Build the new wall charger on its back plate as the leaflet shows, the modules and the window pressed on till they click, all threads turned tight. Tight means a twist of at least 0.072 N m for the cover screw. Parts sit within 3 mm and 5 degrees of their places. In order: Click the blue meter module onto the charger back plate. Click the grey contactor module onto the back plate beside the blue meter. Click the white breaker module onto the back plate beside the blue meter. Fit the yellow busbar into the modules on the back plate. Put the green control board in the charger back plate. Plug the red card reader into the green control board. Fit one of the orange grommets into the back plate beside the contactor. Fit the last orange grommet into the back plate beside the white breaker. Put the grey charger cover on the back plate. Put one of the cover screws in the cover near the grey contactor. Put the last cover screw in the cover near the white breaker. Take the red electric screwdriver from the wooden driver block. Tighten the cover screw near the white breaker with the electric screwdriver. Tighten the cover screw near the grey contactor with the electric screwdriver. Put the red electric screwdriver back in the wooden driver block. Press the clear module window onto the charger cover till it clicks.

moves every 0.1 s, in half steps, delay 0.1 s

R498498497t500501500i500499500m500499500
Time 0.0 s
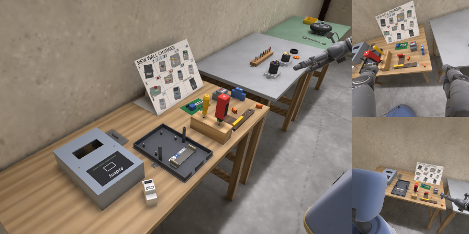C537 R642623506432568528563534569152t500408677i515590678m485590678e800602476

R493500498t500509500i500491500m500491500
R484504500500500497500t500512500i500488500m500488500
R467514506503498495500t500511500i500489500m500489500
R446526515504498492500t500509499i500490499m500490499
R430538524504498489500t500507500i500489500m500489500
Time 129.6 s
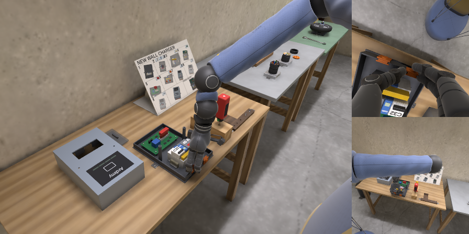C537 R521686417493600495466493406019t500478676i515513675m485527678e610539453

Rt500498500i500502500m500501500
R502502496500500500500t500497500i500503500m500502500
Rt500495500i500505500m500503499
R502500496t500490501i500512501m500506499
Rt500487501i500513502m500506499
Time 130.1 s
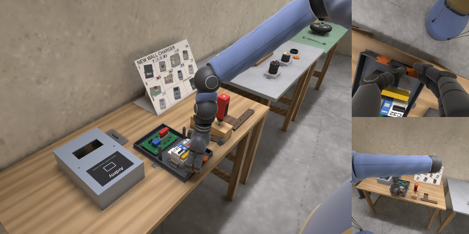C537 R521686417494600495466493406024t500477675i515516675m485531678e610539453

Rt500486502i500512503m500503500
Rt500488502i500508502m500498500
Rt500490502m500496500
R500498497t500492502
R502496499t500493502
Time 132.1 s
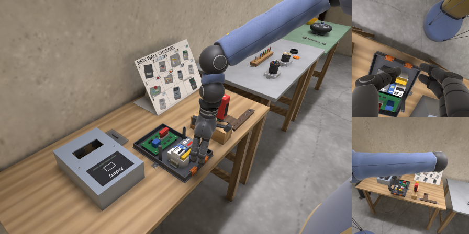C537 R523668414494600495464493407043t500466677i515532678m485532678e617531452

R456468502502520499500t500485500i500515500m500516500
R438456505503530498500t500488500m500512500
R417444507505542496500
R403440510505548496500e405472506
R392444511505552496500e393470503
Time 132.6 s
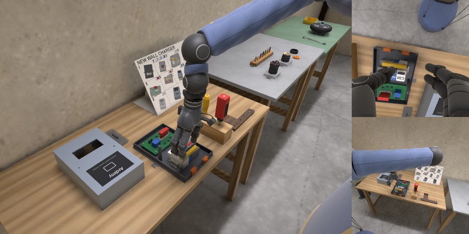C537 R505657417495600499438496422073t500451677i515547678m485547678e600526454

R389456511503552495500e384478498
R385472512503552495500e380492493
R382482514503552495500e375496487
R382490514503552495500
R376496514503552495500
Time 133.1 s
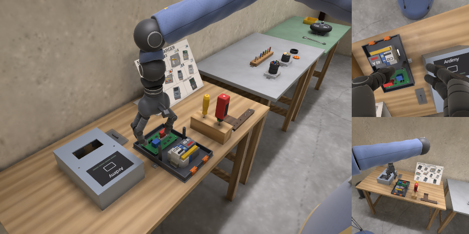C537 R475650421501600502409502459073t500451677i515547678m485547678e568522452

R380500513503550495500
R377498512502552496500e376496463
R379496514502552496500e376486455
R377494515502550496500e379500450
R379498514499552496500e384522446
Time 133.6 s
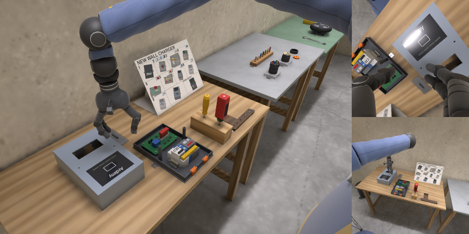C537 R443650426508600501400508505073t500451677i515547678m485547678e535523441

R380500516499552496500e382526438
R383508516500552497500
R389520514500550497500e379524417
R400534512500548497500e379524407
R407540512502542499500e388544403
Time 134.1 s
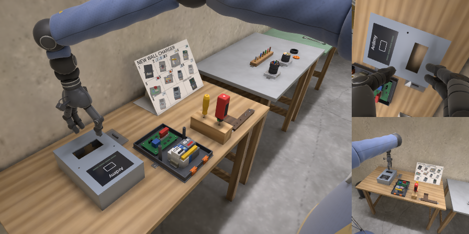C537 R413655430512599494414513549073t500451677i515547678m485547678e504528421

R432548508500534500500e416566416
R457546506501522502500
R481534505501512502500
R496522501
hold
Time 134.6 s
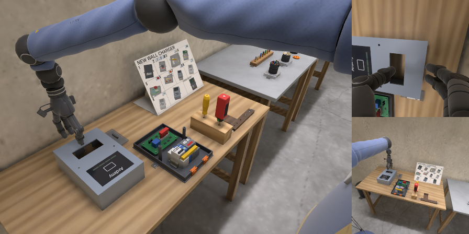C537 R401665432511599490425515564073t500451677i515547678m485547678e490539408

R502502496
hold
hold
hold
hold
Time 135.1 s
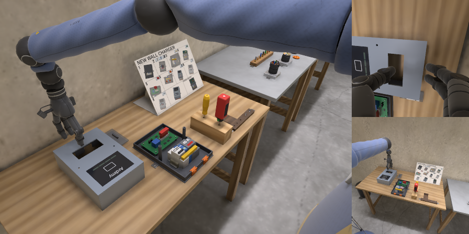C537 R401665432511599491425514564073t500451677i515547678m485547678e490540407

R506498498
hold
hold
hold
R506500501
R508506507
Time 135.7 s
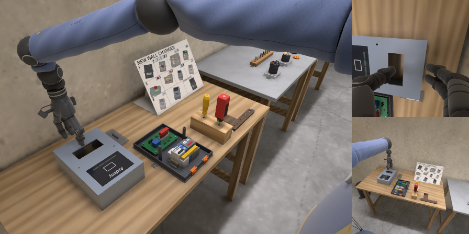C537 R401666432511599491425514564073t500451677i515547678m485547678e491540408

R509516511500502500500
R509524511
R506530508
R503530500
R503530495
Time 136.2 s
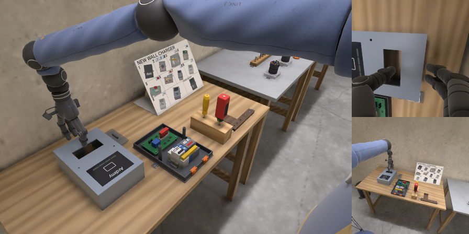C537 R403672435511599491425514565073t500451677i515547678m485547678e489546405

R503522495
R503514498
R503506498
hold
hold
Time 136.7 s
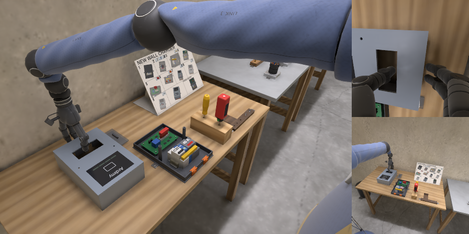C537 R402677435511599491425514565073t500451677i515547678m485547678e488549404

Rt500504500i500496500m500496500
Rt500512500i500488500m500488500
Rt500512500i500488500m500488500
Rt500503500i500499500m500499500
Rt500508498i500494498m500495499
Rt500522494i500484496m500485497
Rt500534488i500473492m500474493
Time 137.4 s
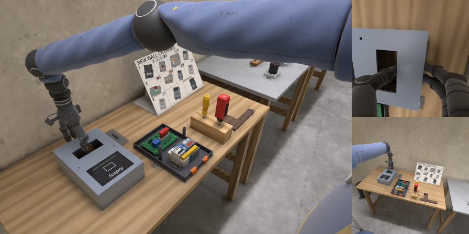C537 R402677435511599491425514565059t500459677i515540678m485540678e489549404

Rt500534488
Rt500536487i500471492m500472492
R506490495t500535488
R506484495
R505474493
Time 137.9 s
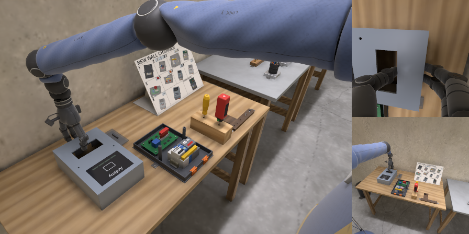C537 R402677435510599491425513565056t500460676i515539678m485539678e490549405

R505464493
R508446494
R508428497e491464495
R506414495496500495500e488456491
R506410495e487456487
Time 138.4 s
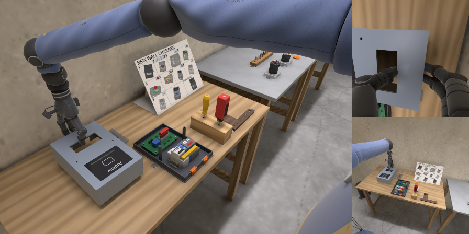C537 R402664435509599492425512565056t500460676i515539678m485539678e494537412

R508416494496496495500e484460487
R505422491496490495500e483454485
R509444485498482494500e475458479
R512464483498476494500e475470479
R513476477498468494500e479476483
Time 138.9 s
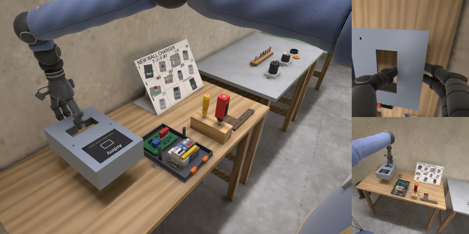C537 R403647433510599493419512558056t500460676i515539678m485539678e496522414

R517490474496462495500
R519498472496460495500
R519496472498460494500
R524494469498460494500
R528496468498460494500
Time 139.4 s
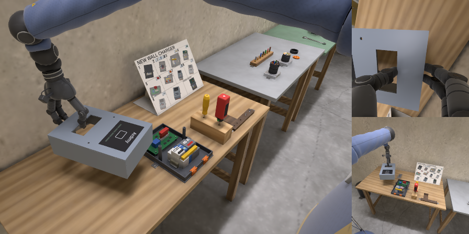C537 R407645427513599496405513527056t500460676i515539678m485539678e498516415

R531494471499460496500
R532494470499460496500
R535494467499460496500
R536494469499462496500
R539496469499460496500
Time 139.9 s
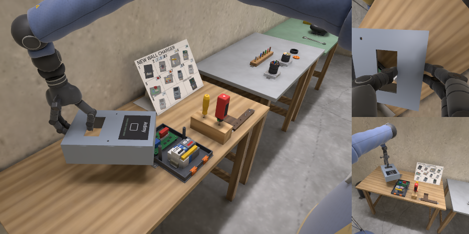C537 R415645420513599501401513491056t500460676i515539678m485539678e503509419

R543496471499460496500
R547494473499460496500
R549494472499460496500
R552494472501460494500e522494515
R554494475501462494500e525488516
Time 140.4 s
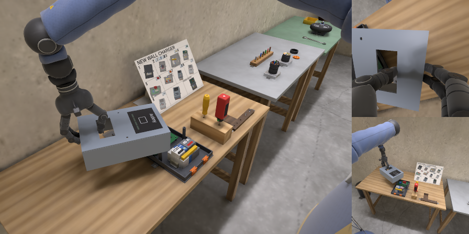C537 R427645413512599505411513456056t500460676i515539678m485539678e511503425

R557494478501462494500
R558494480502460496500
R560496479502460496500e539504527
R563494483502460496500e546510533
R566496486502460496500e541502526
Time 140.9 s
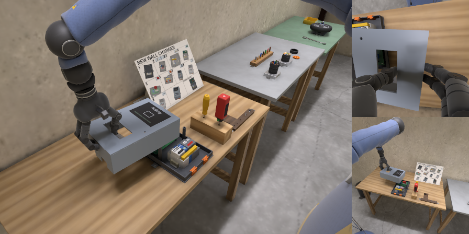C537 R442645408509599509433513427056t500460676i515539678m485539678e523501432

R565494489502460496500e534486517
R568494490502462496500e543490522
R569494491502462496500e556512532
R572494494503460498500
R573496499503460498500e564520533
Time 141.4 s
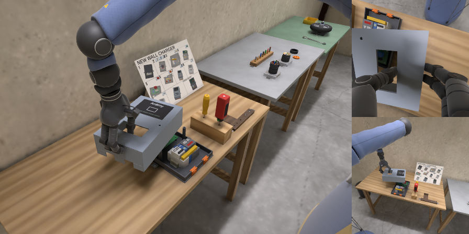C537 R460645407506599511463512408056t500460676i515539678m485539678e538501440

R571494503503460498500e570526534
R575496505503460498500e573520531
R572494507503460498500e571502526
R571494510504460499500e574498523
R570494511504462499500e588522528
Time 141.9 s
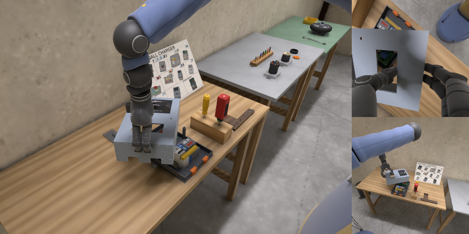C537 R479645409501599512499512401056t500460676i515539677m485539678e558504448

R574494516504462499500
R573496521504460499500
R571496526504460499500
R568494525506460501500
R567494526504460502500e628538514
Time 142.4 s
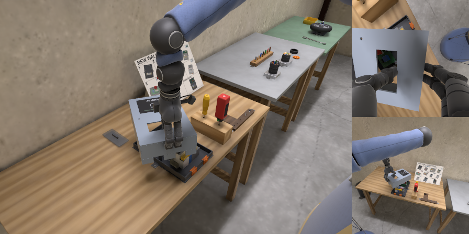C537 R497645415497599512535512407056t500460676i515539677m485539678e584508453

R568494531504462502500
R568496535504462502500
R561494536504462502500
R557498534504462502500e614530489
R548506528504468502500e603540488
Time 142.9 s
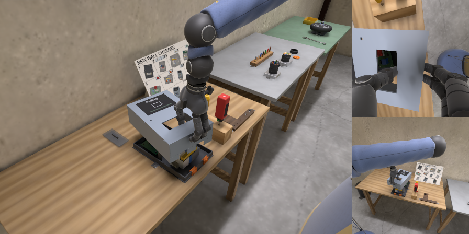C537 R514645424492599510565513425056t500460676i515539677m485539678e614515452

R539518523504476502500
R524528514504486502500
R512540506504492505500
R504546499
R503550498
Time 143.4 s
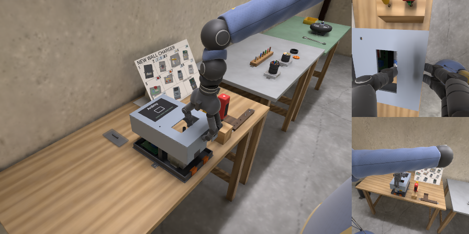C537 R522654429490599509576514437056t500460676i515539678m485539678e623523451

R500546497502500503500
R500540497
R499526496
R502514496e507504499
R500504497e509500498
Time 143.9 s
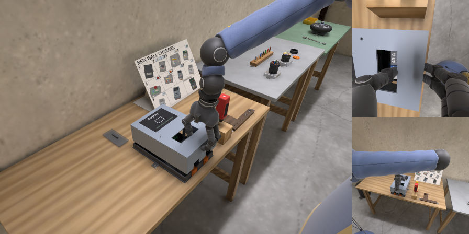C537 R522665429490599509577513437056t500460676i515539677m485539678e620527452

hold
hold
hold
hold
hold
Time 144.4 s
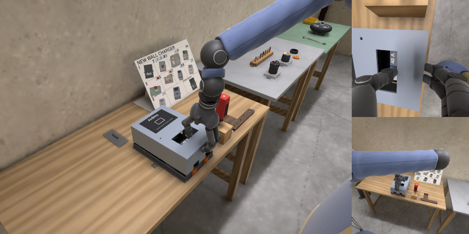C537 R522666429490599509577513437056t500460676i515539677m485539678e619527452

R499494496
R496492495
hold
R498494497504500505500
R500494497
hold
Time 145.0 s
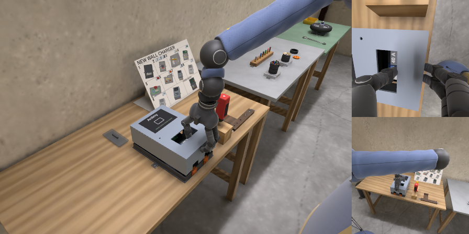C537 R521666429490599510576514437056t500460676i515539677m485539677e619527452

R500492497501500504500
R500492500498500504500
R498492504497500505500
R499490508495500507500
R499490508493500508500
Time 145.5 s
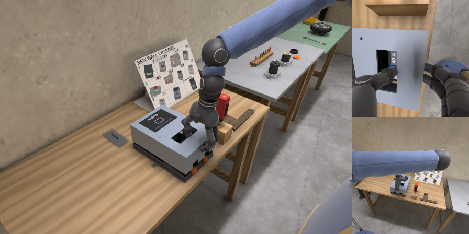C537 R521665431488599506576513437056t500460676i515539677m485539678e622527451

R501496507495500507500
R501502504497500505500
R498508501
R499510496
R501508492
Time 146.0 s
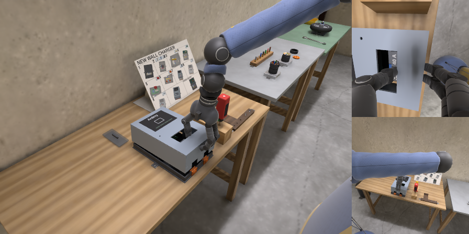C537 R521668432487599501576511436056t500460676i515539677m485539678e624528451

R501502489
R502496486
R502494486
R502496486
R502498486
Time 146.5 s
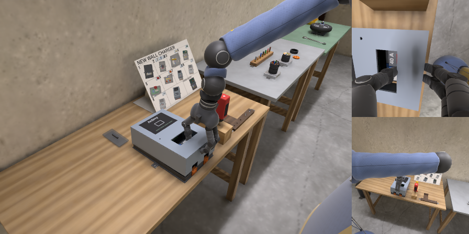C537 R521669430486599501576511436056t500460676i515539677m485539678e624529451

R502500486504500502500i500472493m500472492
R502500486507500502500
R502500486507500502500
R503500488507500502500
R503502488
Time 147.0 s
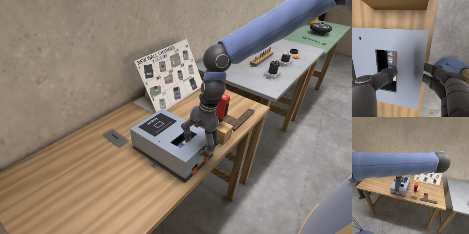C537 R521671429487599505576514437056t500459676i515538677m485538678e622530451

R501504489505500503500
R501504489507500502500
R503502490
R501500494504500502500
R500500497
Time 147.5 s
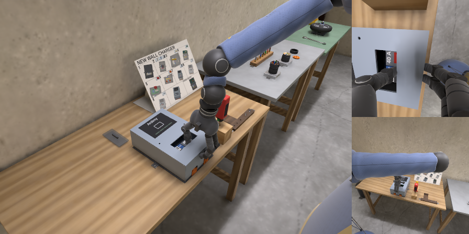C537 R521673428487599509576516437056t500460676i515539677m485538678e620531452

R500498500
R500496500
R500494500
hold
hold
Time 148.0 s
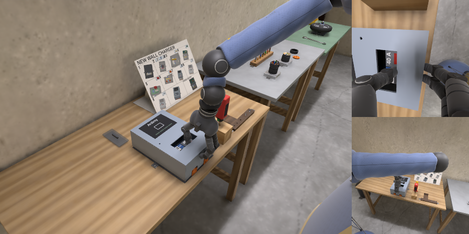C537 R521673428487599509576516437056t500460676i515539677m485538678e620531452

hold
R500498497
R500500497
R502504499
R502506499501500504500
R503506498
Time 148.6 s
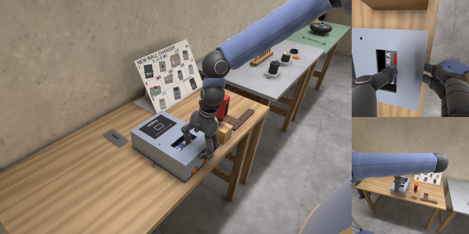C537 R521675429487599509576515437056t500460676i515539677m485538677e620532452

R502504496
Re515522496
Re515520496
Re515518496
Re513516497
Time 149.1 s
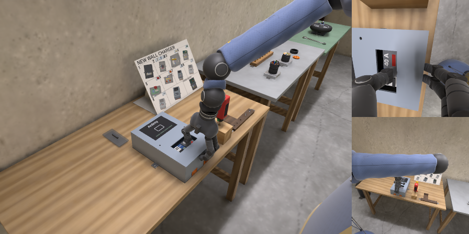C537 R521676429487599508576515437056t500460676i515539677m485538677e620533452

Re513516497
Re513516497
R500496497500500500500t500528492i500479496m500479495
Rt500510498i500493499m500493499
Rt500499500i500501500m500501500
Rt500498500i500502500m500502500
Rt500497500i500503500m500503500
Rt500496500i500504500m500504500
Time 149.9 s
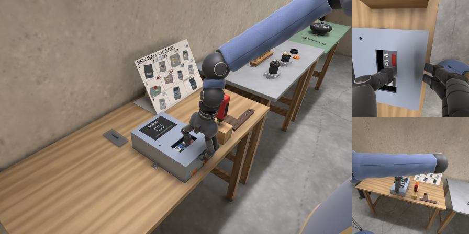C537 R521676429487599508576515437061t500457676i515541678m485541678e620533452

Rt500495500i500505500m500505500
hold
Rt500498500
hold
hold
R500492497
